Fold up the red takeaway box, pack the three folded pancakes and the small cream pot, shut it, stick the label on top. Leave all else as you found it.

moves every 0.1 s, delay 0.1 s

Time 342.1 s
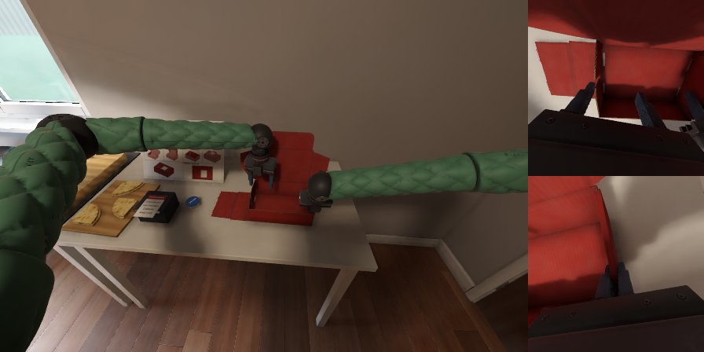C539 R546648387507590542599497490009e653553323 L498629401503600500597497474072e379554359 E505538

L555498506499493490460
L555500503499495491460e540517514
L554501500499496493500e541514513
L554502498499496494500e543514512
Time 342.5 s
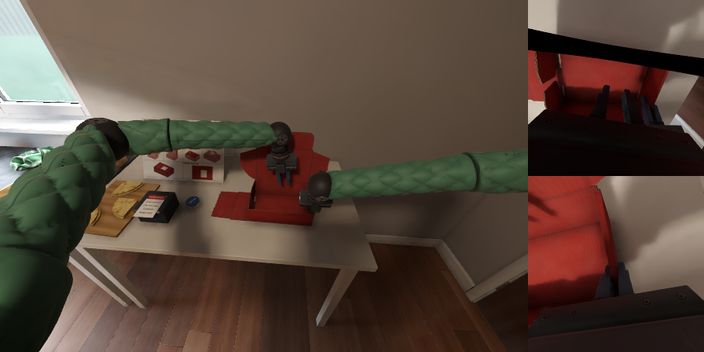C539 R546648386507590542599497490009e653553323 L522630403517599497597483484013e394560365 E505538

L552505498499496494500e542516510
L542511498500497495500e535516507
L529517498
L512515499500499498500
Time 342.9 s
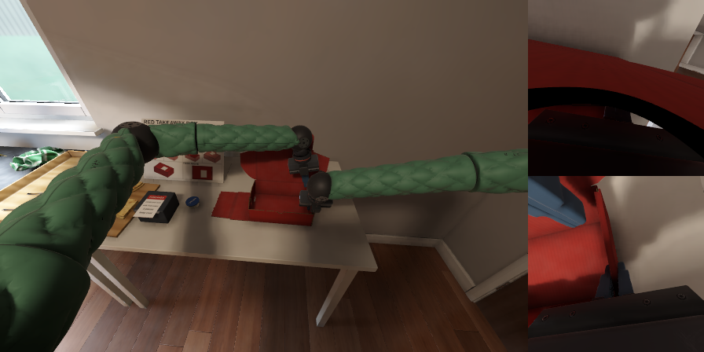C539 R546648386507590542599497490009e652553323 L544633402524597497596476489000e410564369 E505538

R501505499 L503511498
R501507499 L498508499
R501509499 L499508499
R501511499 L499512499
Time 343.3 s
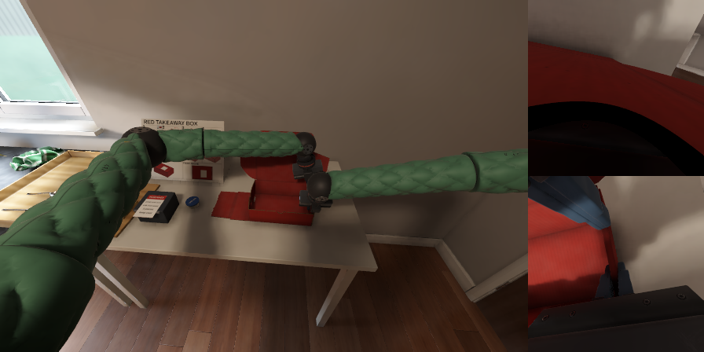C539 R546648387507590542599497490009e652553323 L547637403526597497596474490000e413568369 E505538

R501512499 L500514499
R501512499 L500516499
R501513499 L500518499
L500519499
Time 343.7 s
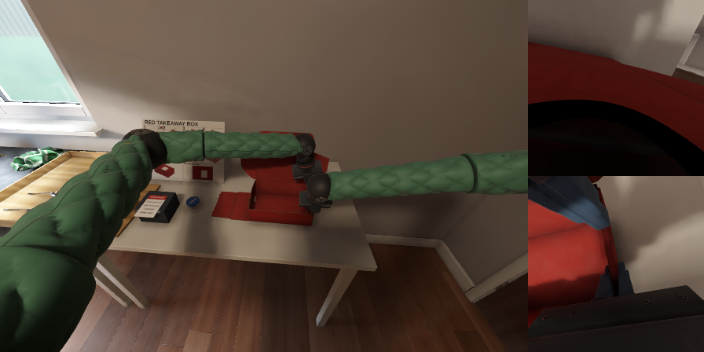C538 R546649388507590543599497490009e653554324 L548638404526596498596473490000e413569370 E505538

hold
hold
hold
hold
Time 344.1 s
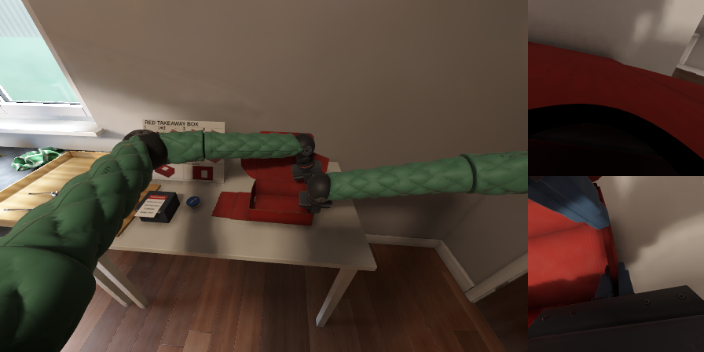C538 R546649388507590543599497490009e653555325 L548638404527596497596473490000e413570371 E505538

R501514499 L500521499
R501516499 L500523499
hold
hold
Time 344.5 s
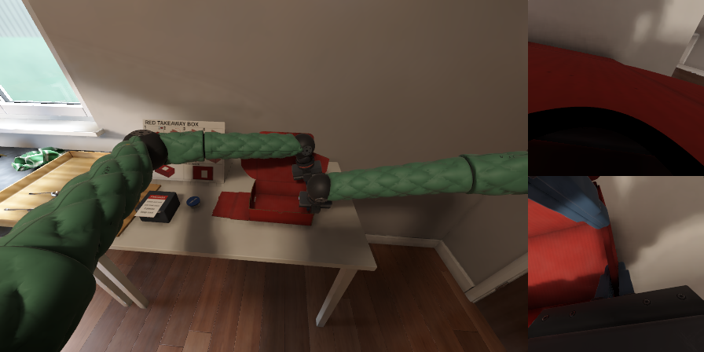C538 R546650389506590543599498490010e653555325 L548638405527596497596473490000e413570371 E505538

hold
hold
hold
hold
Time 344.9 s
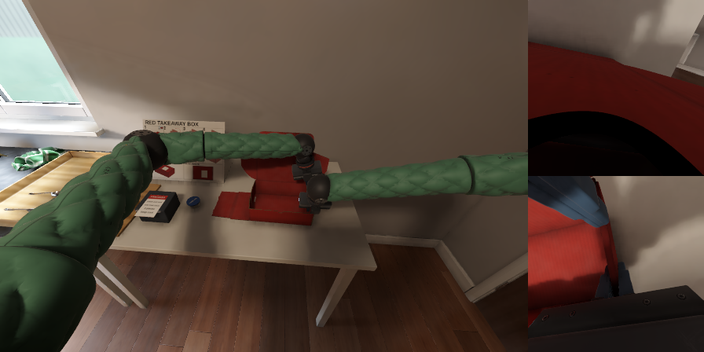C538 R546651389507590542599497490009e652556325 L548638405527596497596473490000e413570371 E505538

hold
R501506500499501497490 L498501498e503497501
R501502500 L491482497500500503500
L472474495502500510500
